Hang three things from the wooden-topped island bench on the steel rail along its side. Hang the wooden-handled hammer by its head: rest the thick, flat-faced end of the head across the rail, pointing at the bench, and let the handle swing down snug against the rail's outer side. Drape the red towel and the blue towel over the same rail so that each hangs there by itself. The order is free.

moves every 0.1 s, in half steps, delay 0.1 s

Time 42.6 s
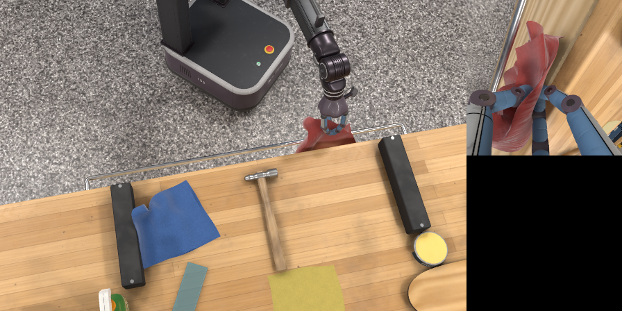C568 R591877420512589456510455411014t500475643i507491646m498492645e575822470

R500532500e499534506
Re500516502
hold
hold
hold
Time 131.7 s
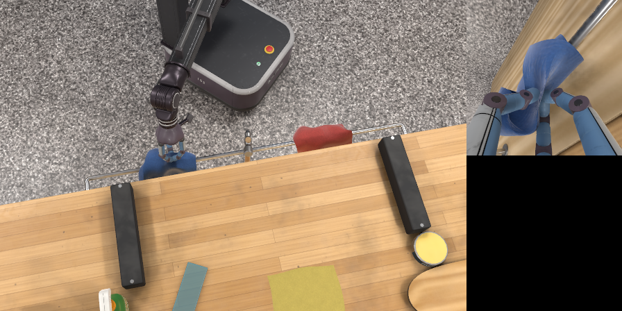C568 R462899408502591458530460414001t500485644i505500645m495501644e469843457

R495504529504490504500
R495504529504490504500
R495504529504490504500
R494502525
R496502518502494502500
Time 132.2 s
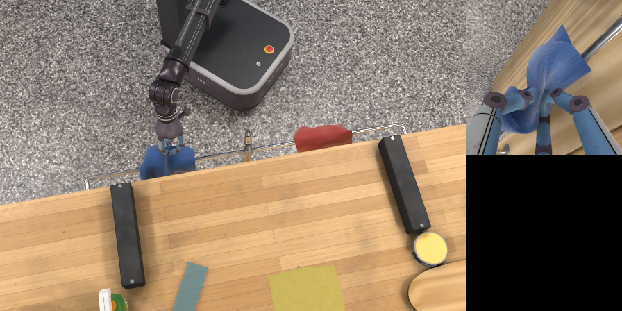C568 R461900414503592462537463415001t500485644i505500645m495501644e468843461

hold
hold
R500500502
hold
hold
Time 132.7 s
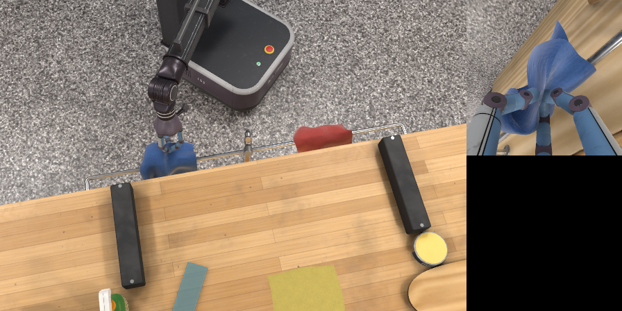C568 R461900416503593462539464415001t500485644i505500645m495501644e467843463

hold
hold
hold
hold
hold
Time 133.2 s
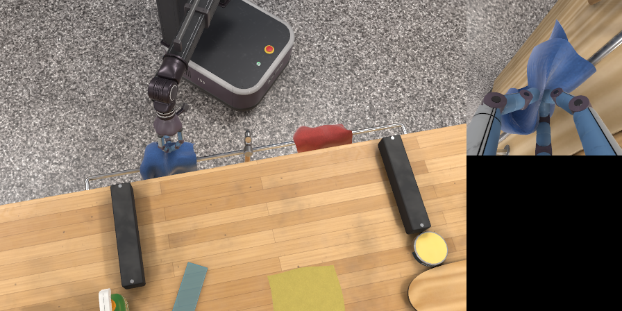C568 R461900416503593462539464415001t500485644i505500645m495501644e467843463

hold
hold
hold
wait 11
R500502498504500502500
R502504496506500501500
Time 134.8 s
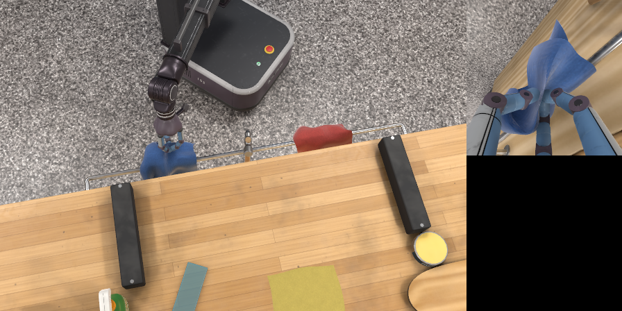C568 R461900416503593462539464415001t500485644i505500645m495501644e467843462

R501506494508500501500
R501506494508500499500
hold
Rt500516491
hold
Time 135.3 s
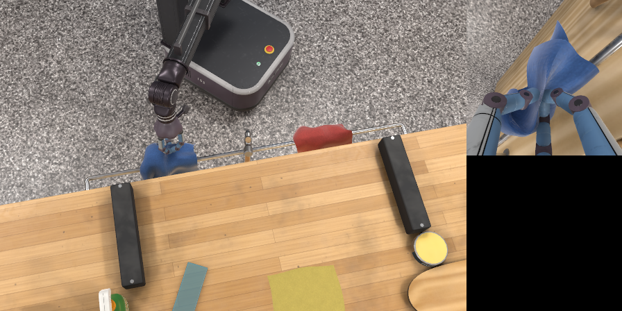C568 R461901415503594467539469414001t500485644i505500645m495501644e467843459

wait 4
R500502500
R500504500
R500506500
R500506500
R500508500
R500508500
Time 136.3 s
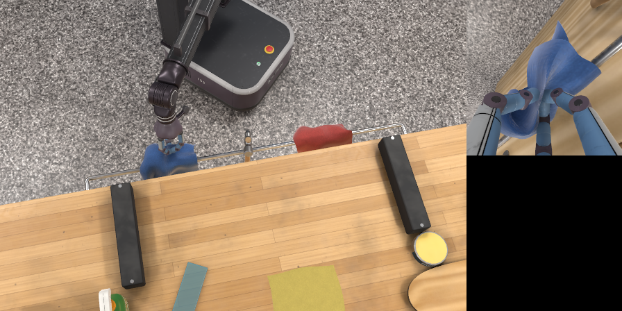C568 R461902415503594467539469414001t500485644i505500645m495501644e467844459

R500510500
R500510500
R500512500
R500512500
R500512500
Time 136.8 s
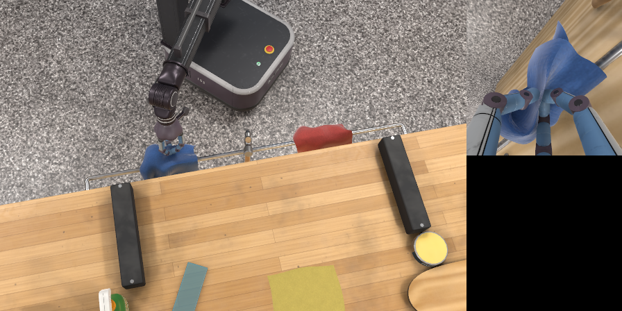C568 R461904415503594467539469414001t500485644i505500645m495501644e467846459

R500512500
R500512500
R500514500
R500512500
R500512500
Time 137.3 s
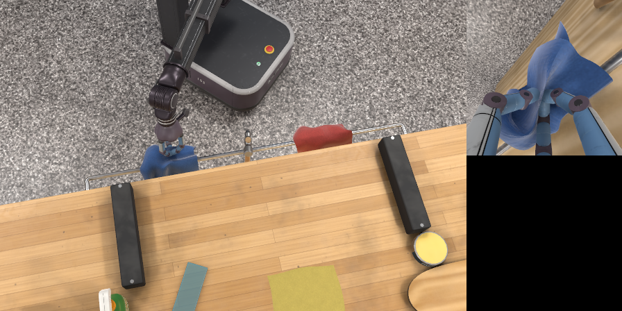C568 R461907415503594467539469414001t500485644i505500645m495501644e467849459

R500512500
R500512500
R500510500
R500508500
R502508500
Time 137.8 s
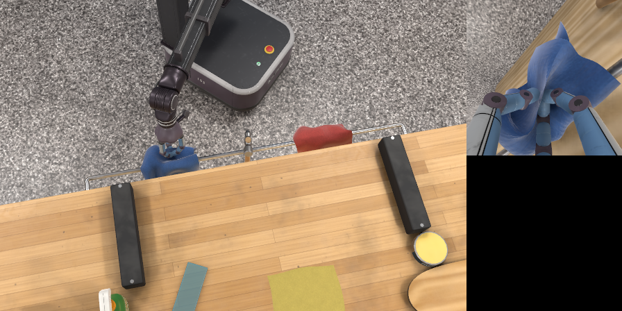C568 R461909415503594467539468414001t500485644i505500645m495501644e467851459

hold
R500506500
R500504500
hold
hold
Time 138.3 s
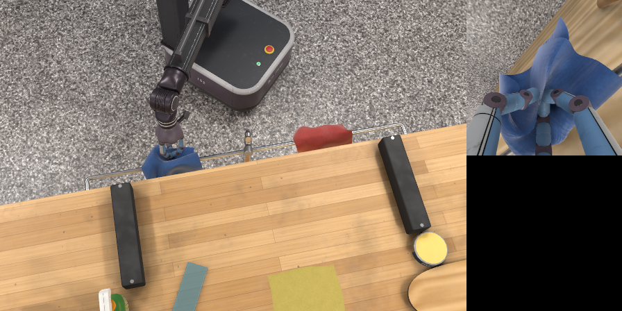C568 R461911415503594467539469414001t500485644i505500645m495501644e467852459

hold
hold
hold
hold
hold
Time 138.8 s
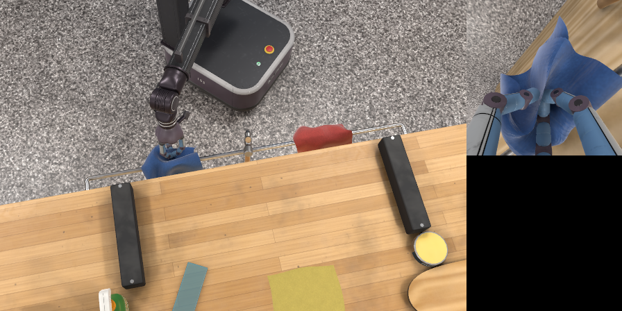C568 R461911415503594467539469414001t500485644i505500645m495501644e467852459

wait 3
R500498500
R500488500e500488500
R500472500e500472500
R500454500e500458500
R500448500e500448498
R500456500e500456498
R500474500e500474498
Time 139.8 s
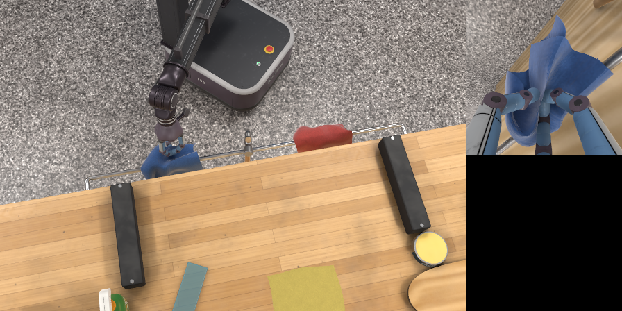C568 R461904415503594467539468414001t500485644i505500645m495501644e467846459

hold
hold
hold
hold
hold
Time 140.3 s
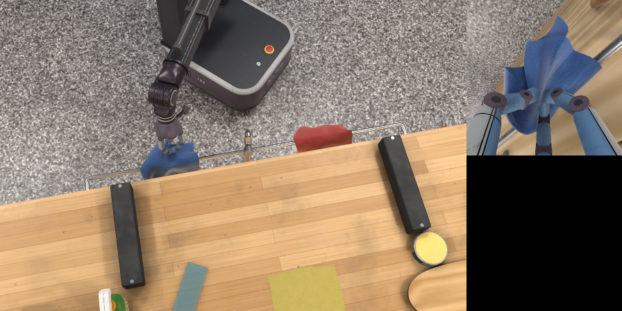C568 R461901415503594467539469414001t500485644i505500645m495501644e467843459

hold
hold
hold
R500498496498500500500
R501496492496500500500
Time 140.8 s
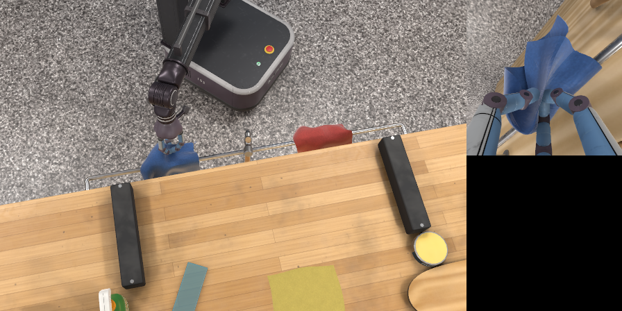C568 R461901415503594467539469414001t500485644i505500645m495501644e467843459

R503494486492500501500
R504492482490500501500
R506492479490500501500
R506492477490500499500
R504492482490500499500
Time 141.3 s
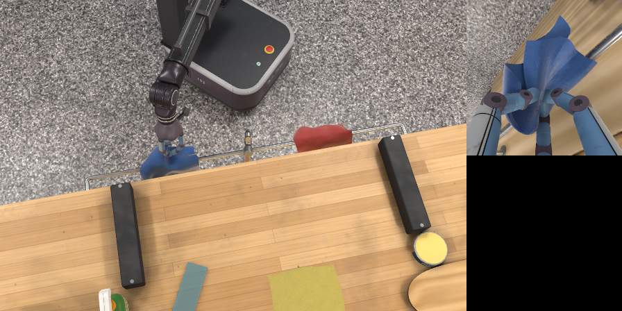C568 R462900411503592462540464416001t500485644i505500645m495501644e468843459

R503492486
R501496492494500501500
hold
hold
hold
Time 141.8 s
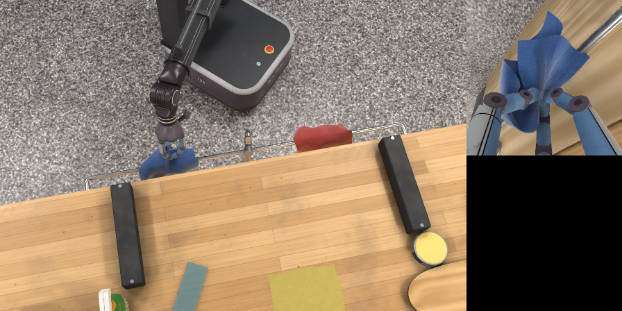C568 R462899409503590457539460417001t500485644i505500645m495501644e469843459

hold
hold
hold
hold
hold
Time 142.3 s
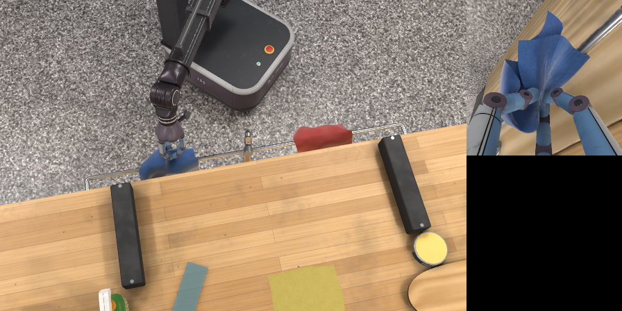C568 R462899409503590457539460417001t500485644i505500645m495501644e469843459

hold
R498502504504500500500
R499504506506500499500
R499504506508500499500
R499504506506500501500
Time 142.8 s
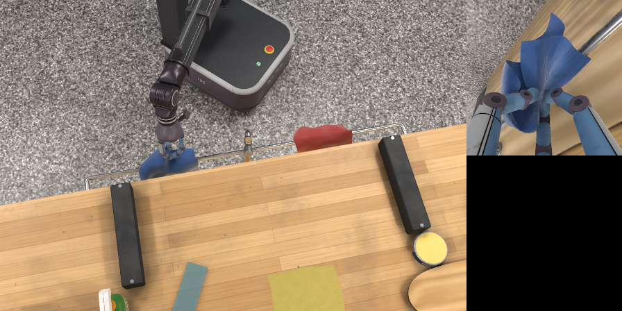C568 R462899410503591460539462416001t500485644i505500645m495501644e468843458

hold
R500502502502500500500
hold
hold
hold
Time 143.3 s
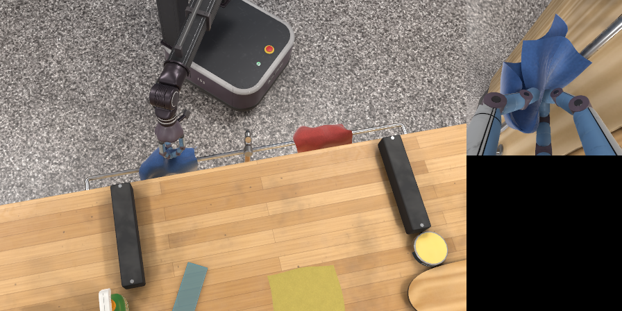C568 R462900410503592461539463416001t500485644i505500645m495501644e468843458

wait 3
R500502500
R500504500
R500506500
R500508500
R500510500
R500512500
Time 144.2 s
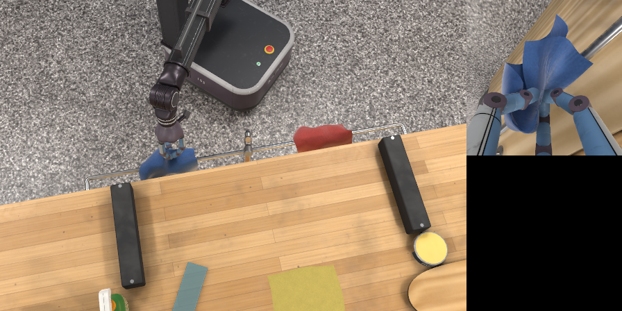C568 R462901410503592461539463416001t500485644i505500645m495501644e468845458

R500512500
R500512500
R500512500
R500510500
R500510500
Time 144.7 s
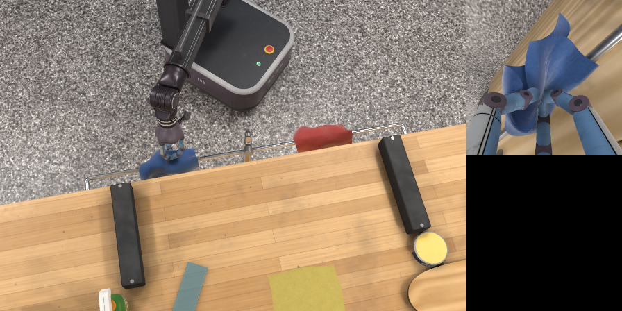C568 R462904410503592461539463416001t500485644i505500645m496501644e468847458

R500508500
R500508500m522489483
R500506500
hold
hold
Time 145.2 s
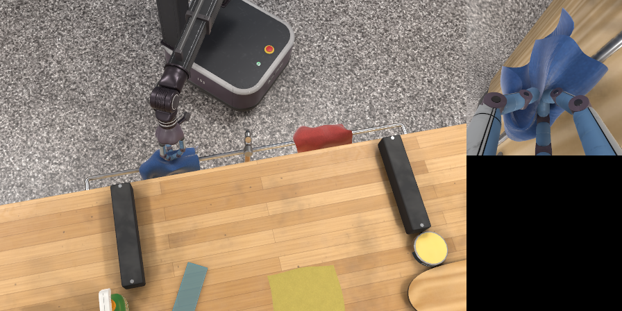C568 R462905410503592461539463416001t500484645i505499645m496501644e468848458

hold
hold
hold
hold
hold
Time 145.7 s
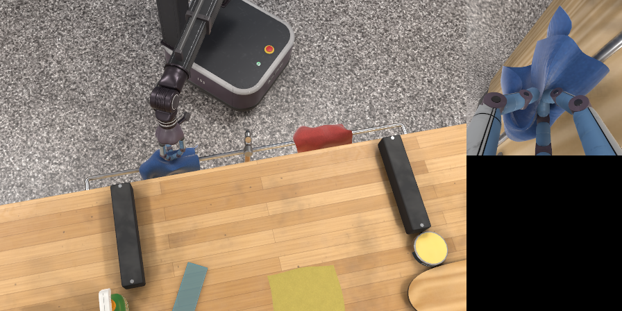C568 R462905410503592461539463416001t500484645i505499645m496501644e468848458

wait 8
R500502498
R502500496498500502500
R501498494496500502500
R501496492494500501500
R501496490494500501500
R501494490494500501500
R503494490494500501500
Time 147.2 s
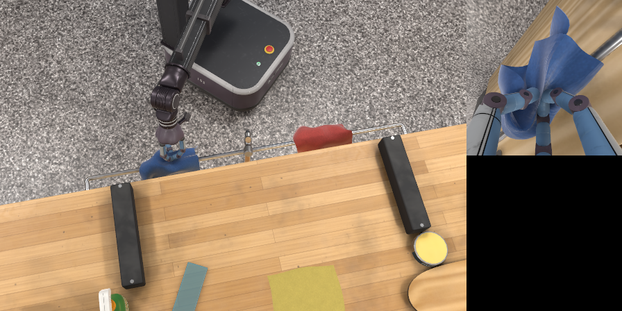C568 R462904409503591458540461417001t500484645i505499644m496501644e468849458

hold
hold
hold
hold
hold
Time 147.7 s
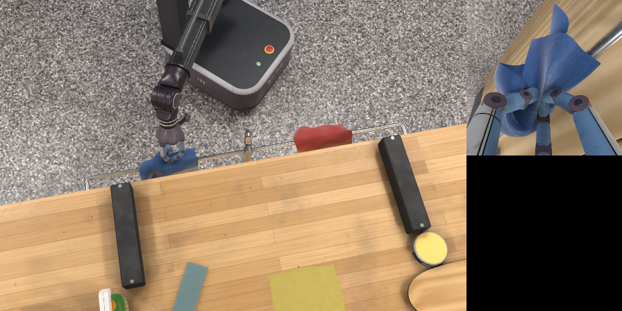C568 R462904408503590456540459418001t500484645i505499644m496501644e469849459

hold
hold
hold
hold
hold
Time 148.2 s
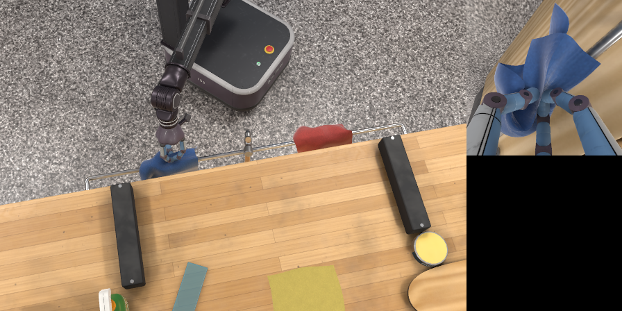C568 R462904408503590456540459418001t500484645i505499644m496501644e469849459

hold
hold
hold
Rt500487502
Rt500481505
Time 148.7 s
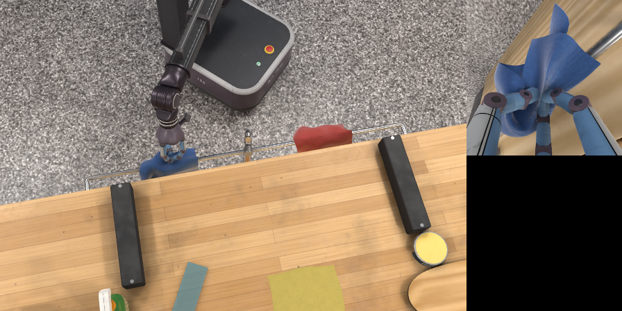C568 R462904408503590456540459418001t500484645i505499644m496501644e469849459

Rt500481504
Rt500480503
Rt500483501
Rt500484500
Rt500486498
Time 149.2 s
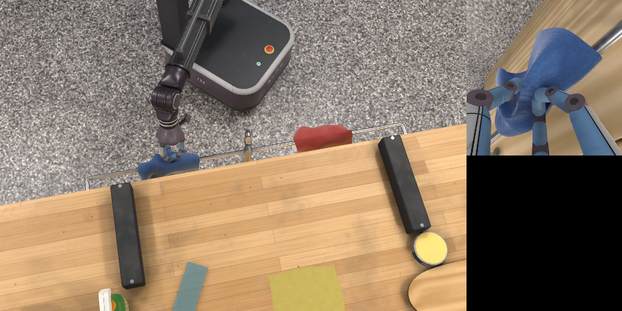C568 R462904408503590456540459418027t500453650i505491642m495494642e469849459

Rt500487497
Rt500490498
hold
Rt500497499
hold
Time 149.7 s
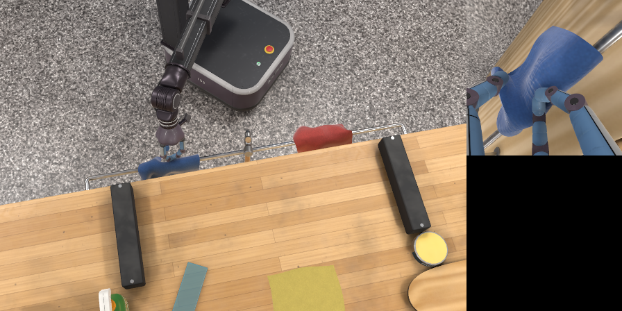C568 R462904408503590456540459418037t500438647i505491642m495494642e469849459

hold
hold
hold
hold
hold
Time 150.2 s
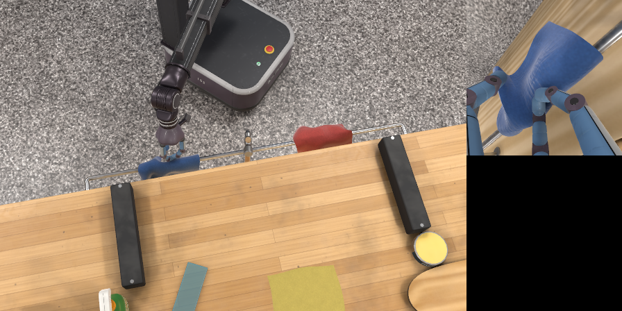C568 R462904408503590456540459418038t500436646i505491642m495494642e469849459

hold
hold
hold
hold
hold
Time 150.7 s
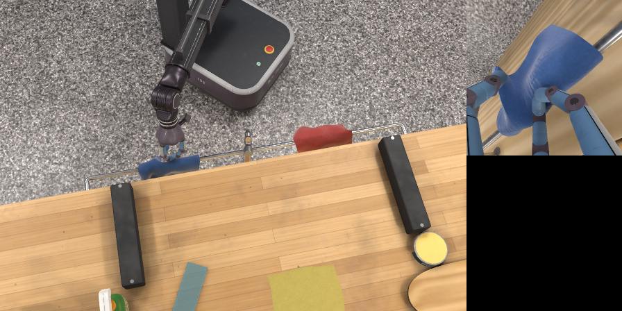C568 R462904408503590456540459418038t500436646i505491642m495494642e469849459

hold
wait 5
R500498500498500500500
R500496500494502501500
R500492500492502501500
R500490502490502501500
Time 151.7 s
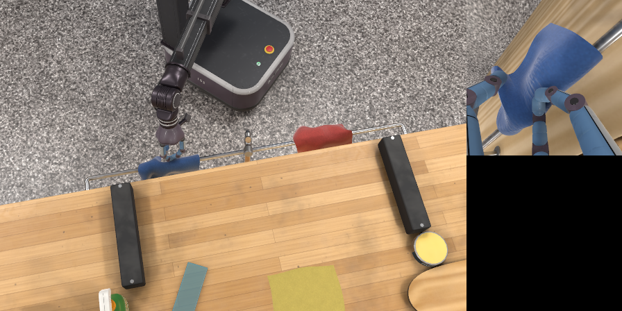C568 R462903408502589454539457419038t500436646i505491642m495494642e469849460

R498488502488500501500
R498488504488500501500
R498488502488500501500
R500488502490500499500
R500492502492500499500
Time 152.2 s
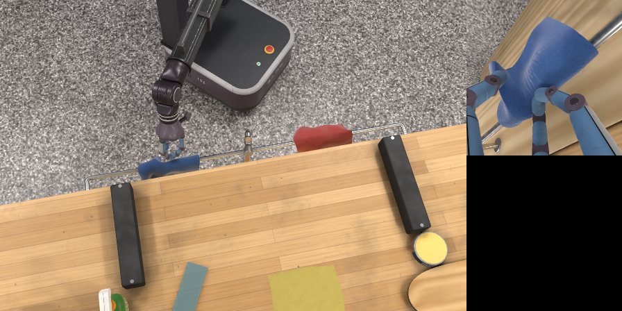C568 R462901408501585448539451422038t500436646i505491642m495494642e469849464

hold
hold
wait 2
R500492500e502492500
R500480500e502480500
R500462500e502464502
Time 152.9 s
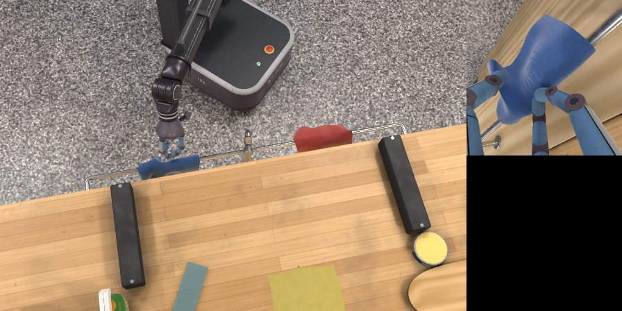C568 R462899408502584445539449423038t500436646i505491642m495494642e469848466

R500446500e502452504
R500432500e501444508
R500430500e501444508
R500432500e503444506
R500434500e502444502
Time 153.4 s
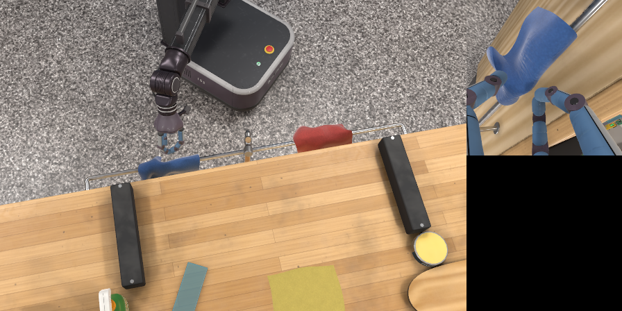C568 R462887408502583444539448424038t500436646i505491642m495494642e469836467

R500434500e502444502
R500436500e502444500
R502436500e502444500
R502438500e502444500
R500444500e502444496
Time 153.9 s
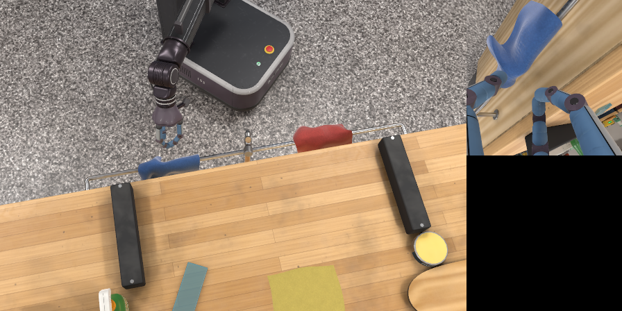C568 R462876408502583444539448424038t500436646i505491642m495494642e469826466

R500456500e501452494
hold
hold
hold
hold
hold
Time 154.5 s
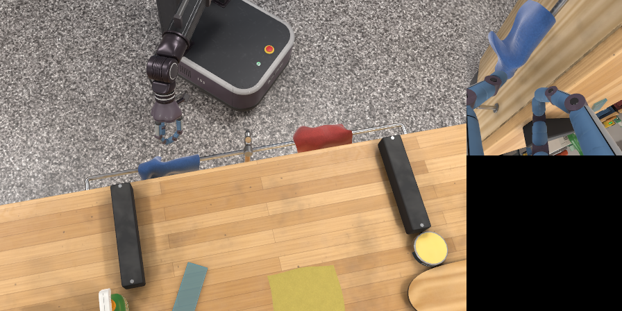C568 R462869408502584445539449423038t500436646i505491642m495494642e469817466

R499500508500500502500t500523501i492504494m507503495
R496502518502500502500t500523500i525522504m473522504
R493504533504500502500t500512500i537525505m467524505
R490506545506500501500t500494499i536526505m464525504
R488506559506500503500t500486500i529522501m471520501
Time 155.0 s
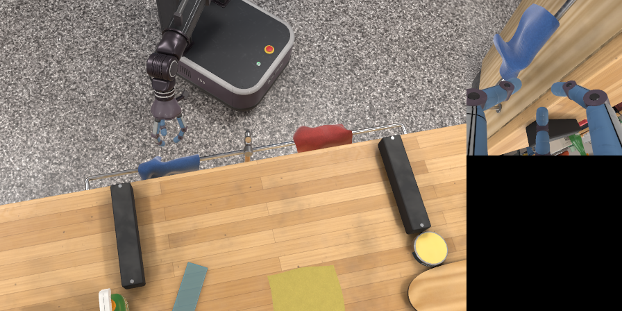C568 R461870413501585447540451422064t500454647i534514647m467516647e469817469

R487508570508500503500t500483500i521517500m477516500
R485508578509500505500t500483500i519513499m481512499
R485508578508500503500t500485500i517511499m483510499
R487508572508500503500t500482499i516510499m485509499
R492506559508500503500t500488500i512507499m488507499
